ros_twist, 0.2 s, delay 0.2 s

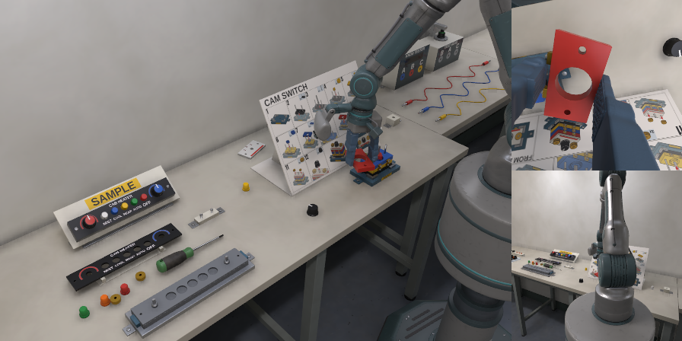R 351 281 115, 1 5 -100, 29 95 5, 55. Base. Camera -534 1135 956, 69 -41 -59, -51 -86 0

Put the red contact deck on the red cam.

twist: {linear: {x: 0.075, y: -0.193, z: 0.046}, angular: {x: -0.02, y: 0.00, z: -1.54}}
gripper: {position: 0.047}
cmd_vel: {linear: {x: 0.000, y: 0.000}, angular: {z: 0.00}}
